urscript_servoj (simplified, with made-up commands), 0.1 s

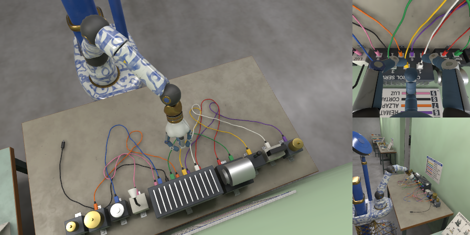R joints -13 23 20 93 -37 41 -8, 610 220 128, 55 0 -84, 41 87 27, 33, tips 0 -20 142, 30 17 146, 17 -10 96. Torso joints 402. Base. Camera 857 83 1086, -37 15 -92, 34 94 2
servoj([-0.2194, 0.3960, 0.3503, 1.6301, -0.6412, 0.7079, -0.1407])
rq_move(195)
set_thumb([0.000, -0.020, 0.142])
set_index([0.030, 0.017, 0.146])
set_middle([0.017, -0.010, 0.096])
set_torso([0.402])
set_base([0.000, 0.000, 0.0000])

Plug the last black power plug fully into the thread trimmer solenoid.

servoj([-0.1757, 0.3685, 0.3598, 1.6326, -0.6044, 0.7181, -0.1958])
rq_move(194)
set_middle([0.017, -0.010, 0.095])
set_base([0.000, 0.000, 0.0001])
